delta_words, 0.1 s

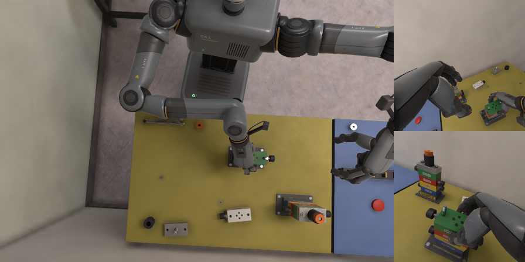R 204 974 -12, 39 92 -3, -4 -1 -100, 48, tips 17 14 124, 26 78 125, 6 78 125, -14 43 57. L 355 651 -3, -38 93 2, 6 0 100, 60, tips 17 -8 124, 27 -85 125, 6 -85 125, -13 -40 67. Base. Camera 1126, 0 100 9, 100 0 0

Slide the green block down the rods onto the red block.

R right 0 tipaway 0 open 8t500495500i500505500m500505500r500499502 L right 0 close 1t500500500i500500500m500500500r500500501
